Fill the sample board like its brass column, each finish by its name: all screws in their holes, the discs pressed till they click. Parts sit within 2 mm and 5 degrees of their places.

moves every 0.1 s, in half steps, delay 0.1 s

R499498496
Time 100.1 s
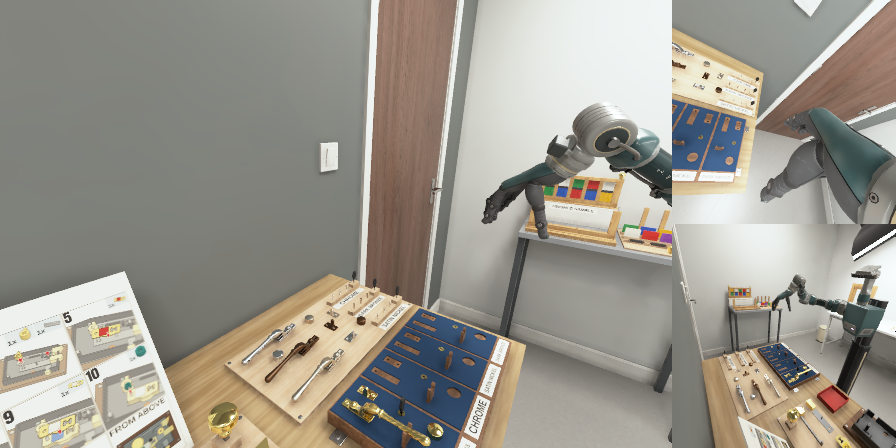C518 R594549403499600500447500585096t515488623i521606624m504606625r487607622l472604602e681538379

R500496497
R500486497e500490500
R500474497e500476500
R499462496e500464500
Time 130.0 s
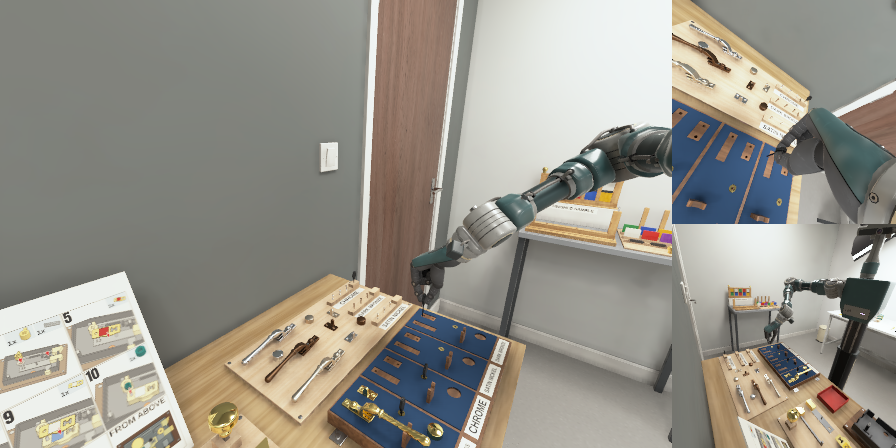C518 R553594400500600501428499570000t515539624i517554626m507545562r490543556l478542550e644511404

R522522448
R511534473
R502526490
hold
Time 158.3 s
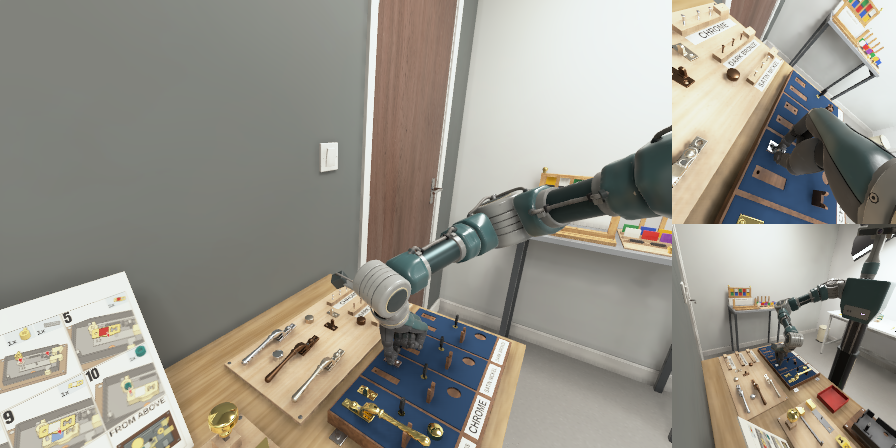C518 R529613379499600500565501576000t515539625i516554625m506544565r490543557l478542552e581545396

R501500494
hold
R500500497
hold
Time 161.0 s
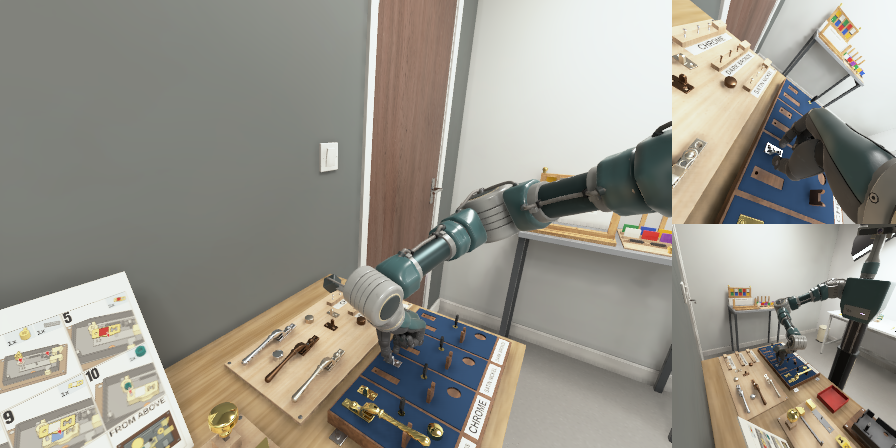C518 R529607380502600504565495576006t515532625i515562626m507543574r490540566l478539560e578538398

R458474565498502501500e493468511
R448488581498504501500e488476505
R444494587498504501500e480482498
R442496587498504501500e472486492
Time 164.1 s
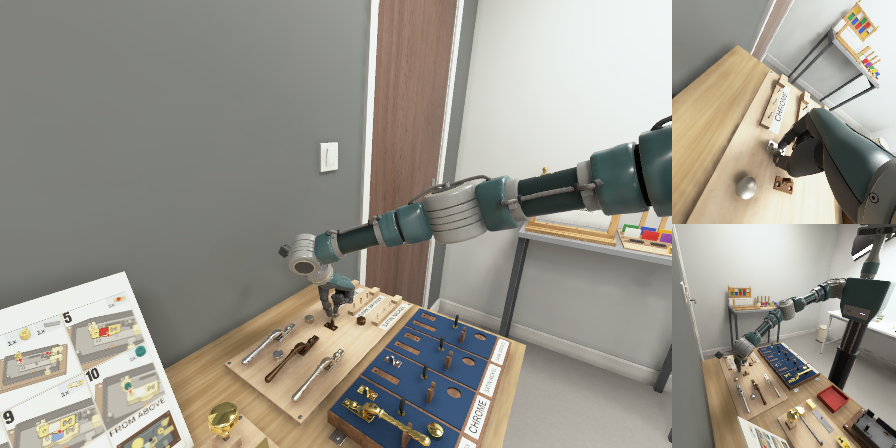C518 R498617427499600499570501571000t515537625i516557626m507543574r490540566l479539560e554537383

Rt500505500i500494500
Rt500503499i500496499
Rt500507497i501492497m500500498r500500498l500501498
Rm500500497r500500497l501500497
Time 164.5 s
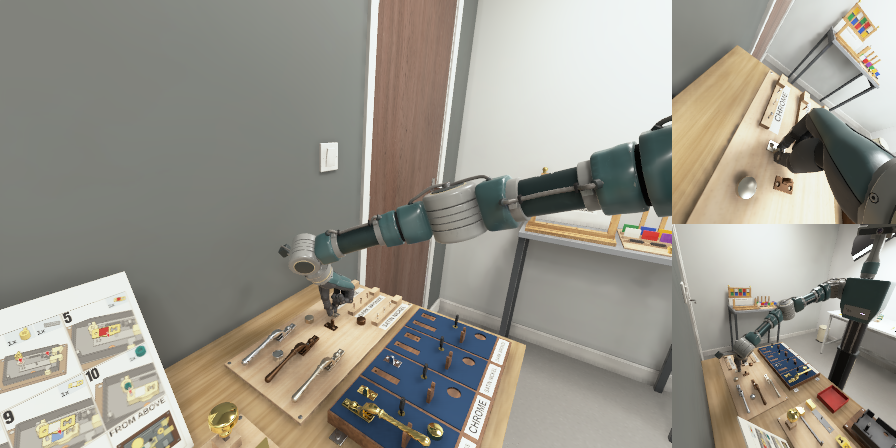C518 R498617427499600499570501571000t515539625i516555626m507543574r490540566l479539559e554537383

Rt501510497i502490497m500500497
Rm500500497r500500497l501500497
Rm500500497r500500497
hold
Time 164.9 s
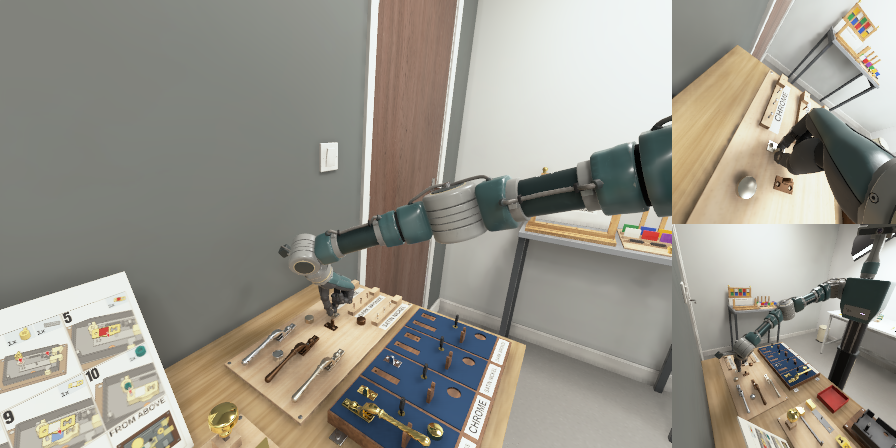C518 R498617427499600499570501571000t515539625i517554626m507543570r490540562l479539556e554537383

Rm500500497r500500497l500500498
R502490496
R502476496m500500497r500501498l500501498
R506458495
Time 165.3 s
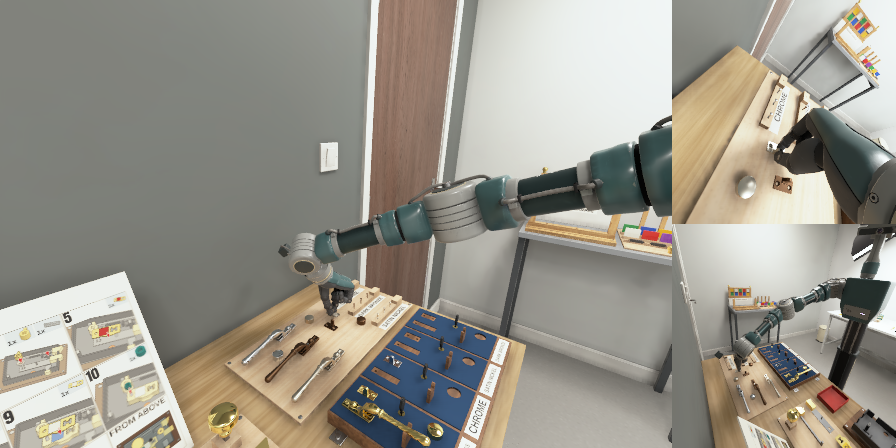C518 R498615427499600499570501571000t515539625i517554626m507543566r490540559l479540553e555536384

R514444491497500500500
R533440481493500501500m500501499r500501499l500501499
R557444466488500502500e574468566
R577458455484500503500
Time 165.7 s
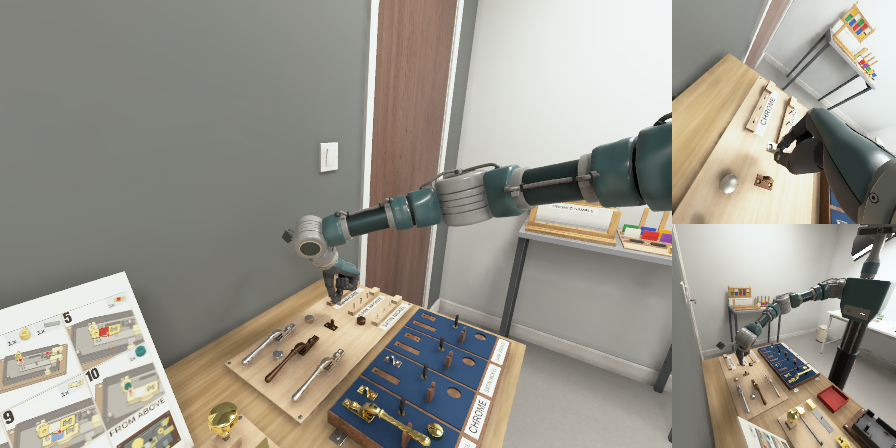C518 R505604423499600495570504571000t515539625i517554626m507544565r490541558l478541552e567531396

R589478448480498504500
R594494444477498503500
R595500443478498502500
R595500443478498502500
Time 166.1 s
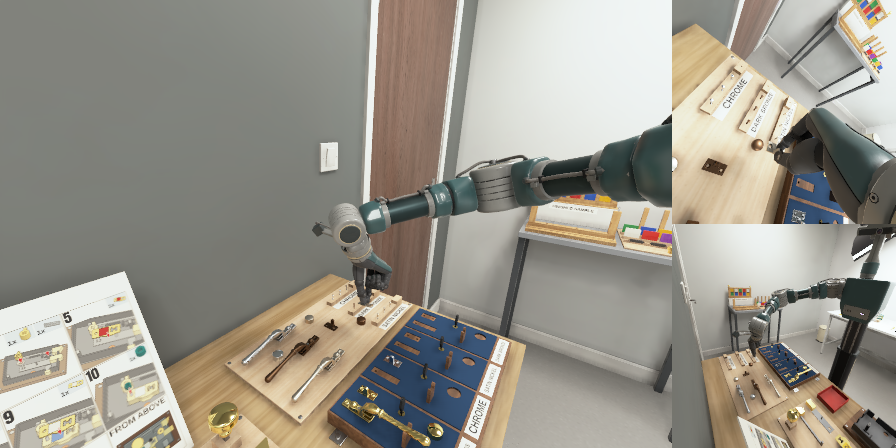C518 R524601412496598482568516571000t515539625i517554626m507544565r490541558l478541552e588529405

R594500444478498502500e592488521
R588504449478500502500e582486515
R577514455481500502500e572490509
R555524466486500501500
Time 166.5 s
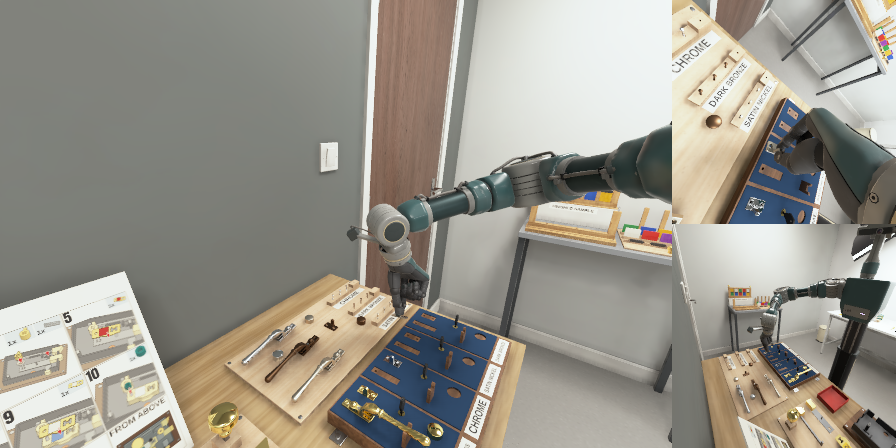C518 R542602402494595468567527569000t515539625i517554626m507544565r490541558l478541552e606527409

R529534479
R511532491
R502518496
hold
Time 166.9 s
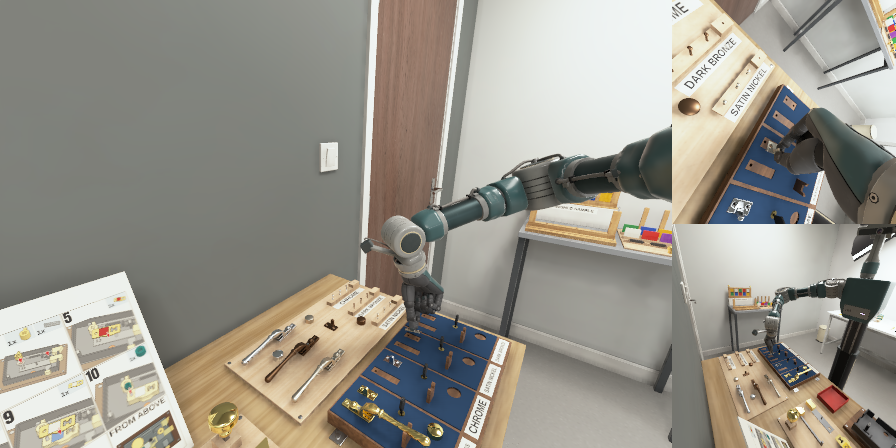C518 R545608399494594465567530568000t515539625i517554626m507544565r490541558l478541552e608528408

Rt503509497r499501499
hold
R500502497503502497500
R500510497508504494500
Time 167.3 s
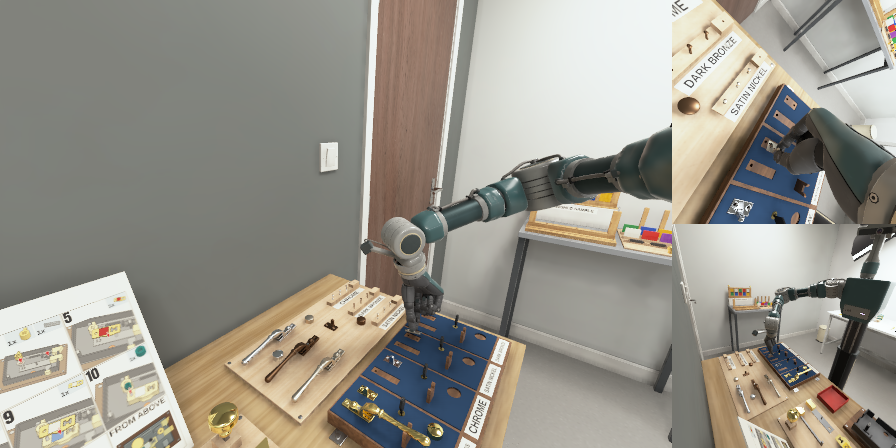C518 R545608399494594466568529568000t516539625i517554626m507544565r490542557l478541552e608529408

R500514497509506495500
R500512497
R499508498
R496502501501500502500
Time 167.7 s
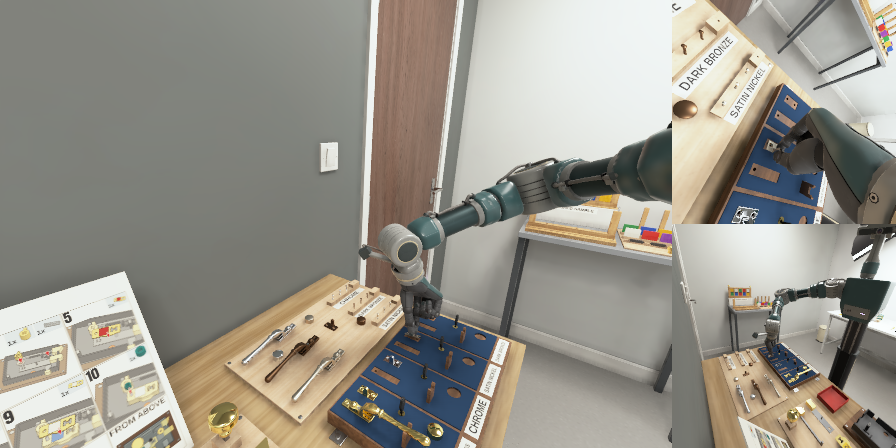C518 R545611399495595470570525567000t516539625i517554626m507544565r490542557l478541552e606530407

R497500500509500508500
R503502495518500519500
R509504492521500519500
R509502495514500511500
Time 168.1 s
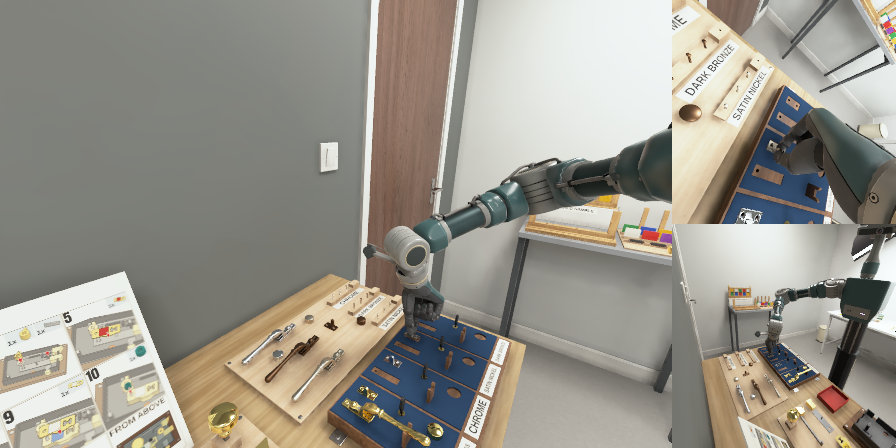C518 R545612399486597479568524569000t516539625i517554626m507544565r490542557l478541552e609530408

R506500501510500502500
R503500500507500496500
R502502496512500490500
R499502493520500484500
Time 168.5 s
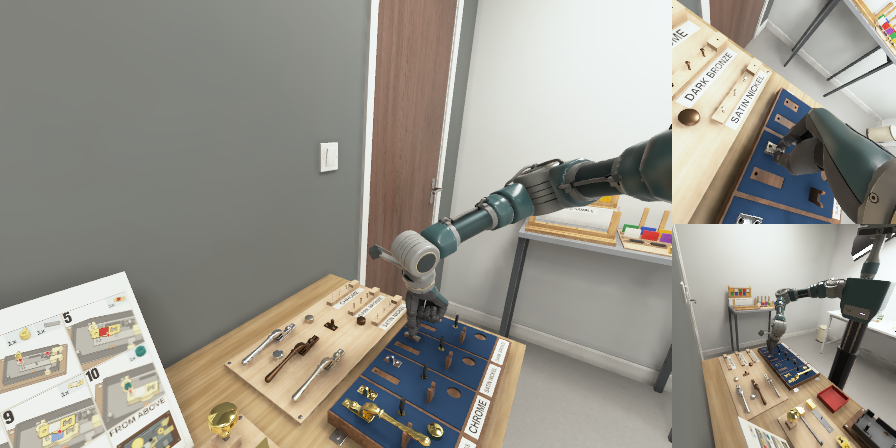C518 R546612400488598486568518571000t516538625i517553626m507544565r490542557l478541552e608531407

R497504490528500480500
R495504488528500480500e444520489
R497502490520500486500e457512491
R499500493509500492500
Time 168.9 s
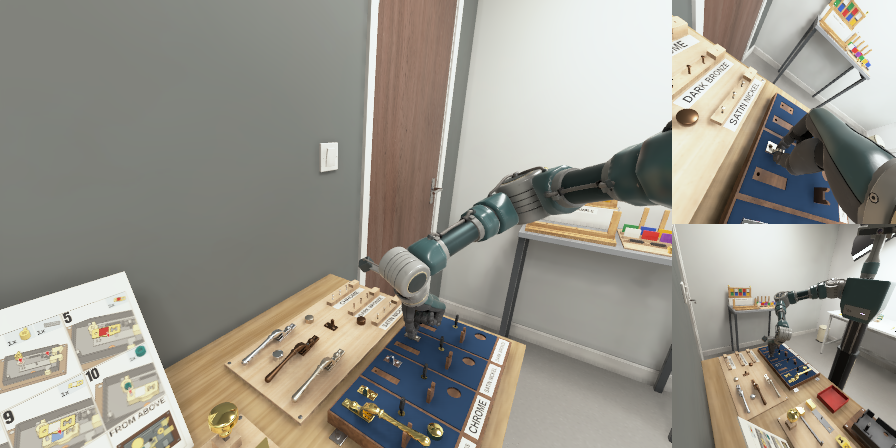C518 R545613399500600503569497572000t516538625i517553626m507544565r490542557l478541552e598535405

hold
hold
R500500497t501510497
hold
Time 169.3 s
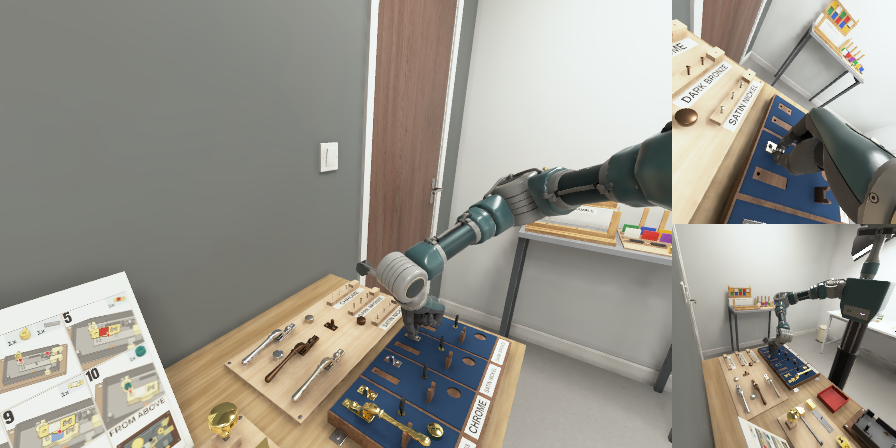C518 R545613398501600504569496572000t516538625i517553626m507544565r490542557l478541552e597535405

hold
hold
Rt501508498i501494498
Rt500503499i500498499
Rt500499500i500501500
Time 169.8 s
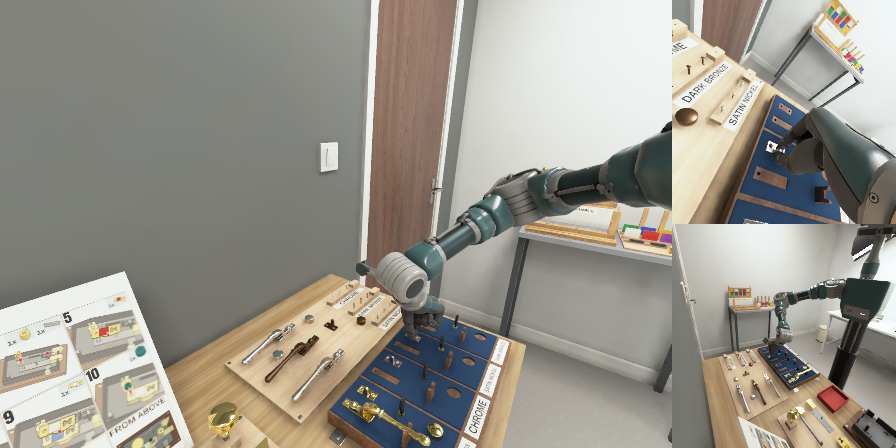C518 R545613398501600504569496572000t516538625i517554626m507544565r490542557l478541552e597535405

Ri500501500
Rt500498500i500502500
Rt500498500i500502500
Rt500495500i499506500m500500502r500499501l500499501
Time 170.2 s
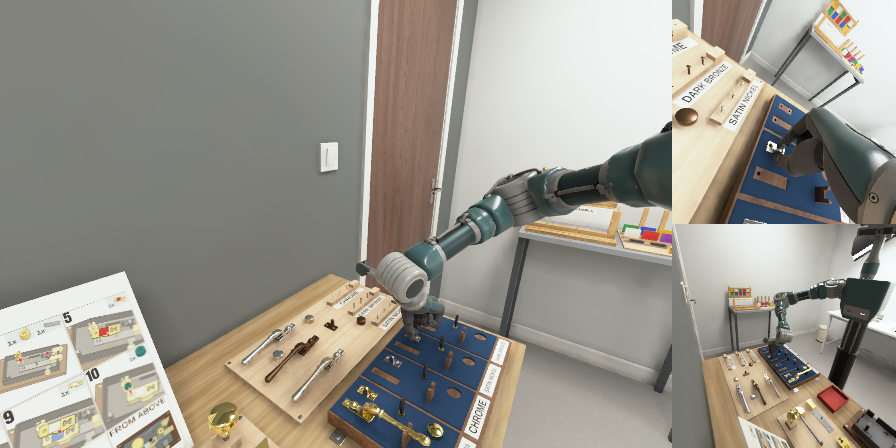C518 R545613398501600504569496572000t515536625i517556626m507544565r490542557l478541552e597535405

Rt500494499i499507499m500499505r500500502l501498503
Rt500496499m500499505r500498506l501498503
Ri499503500m500501504l501499505
Ri499501500m499501503r500500504
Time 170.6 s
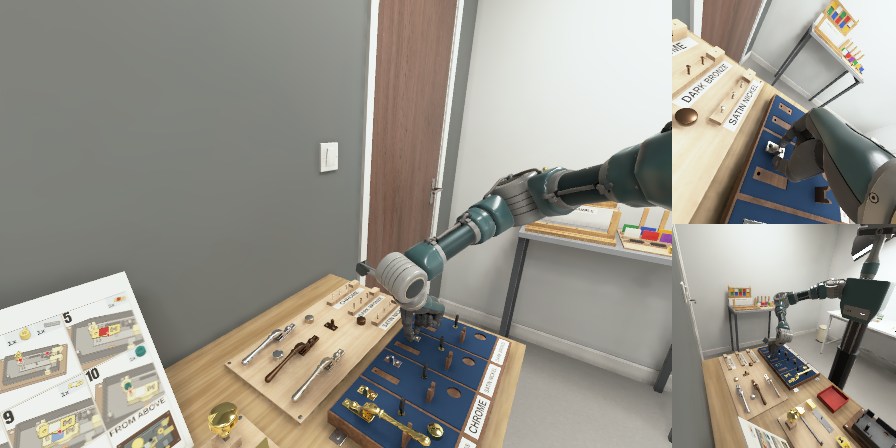C518 R545613398502600504569496572007t515531624i516563625m507544570r490540562l479539556e597535405

Rt500501500m499500502r500500502l500500503
Ri500499500m500500502r500500502
Rm500500502r500500502l500500502
Rm500500502
R500496497r500500501
R500482497
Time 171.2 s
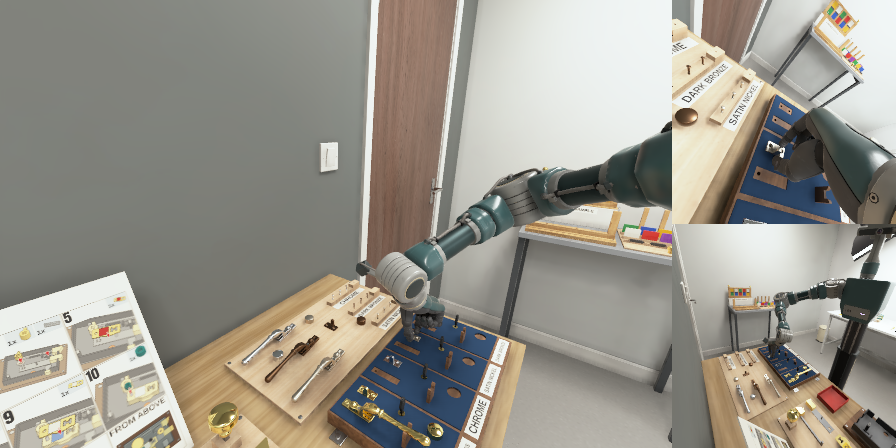C518 R545613398501600504569496572006t515532624i516562626m506544574r490541566l478539560e597535405

R497464500
R481452505
R459452513
R431466523498498501500
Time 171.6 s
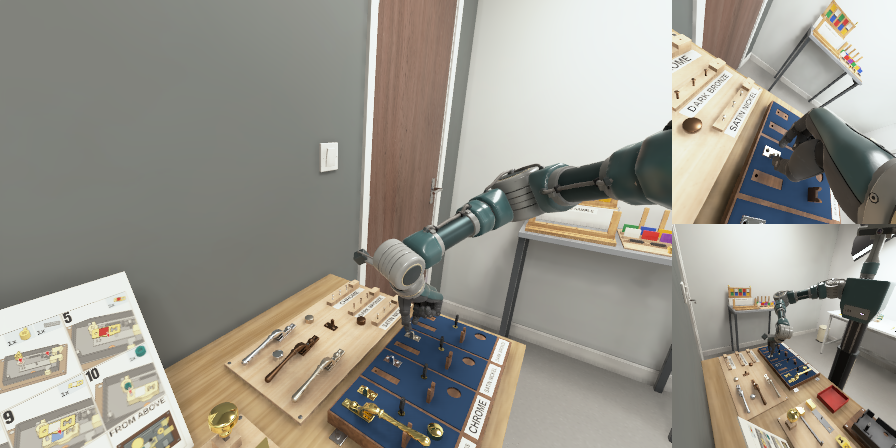C518 R541604400501600504569496572006t515532624i516562626m506544574r490540566l478539560e595533406

R410484532e439492488
R398494537496498501500e425494481
R397498538e422500474
R398498537498496501500e419500468
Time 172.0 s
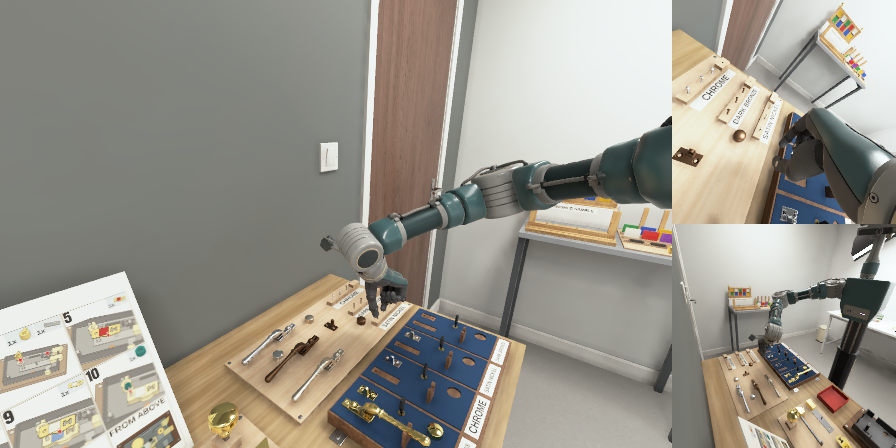C518 R521602408501600501568498573006t515532624i516562626m506544574r490540566l478539560e580532402

R403500536500496503500e420500462
R413510532500496503500e425504458
R431524526498498501500e432510455
R456534515
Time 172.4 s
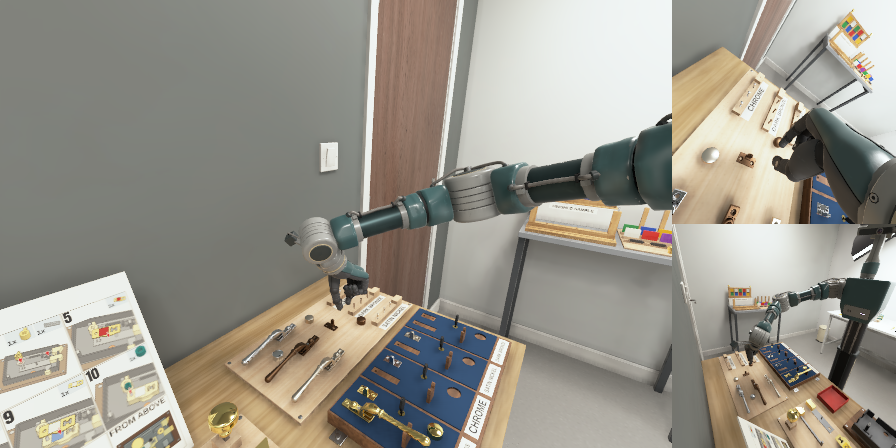C518 R502605415501600499567500575006t515532624i516562626m506544574r490540566l478539560e564532393

R478536508
R496526501
hold
hold
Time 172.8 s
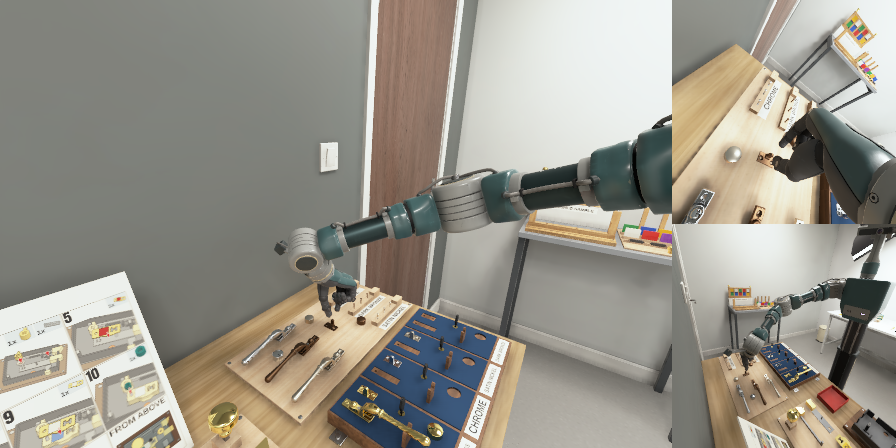C518 R499610417500600499566500575006t515532624i516562626m506544574r490540566l478539560e560535390

hold
R499514496
R499530496501504502500
R501534494
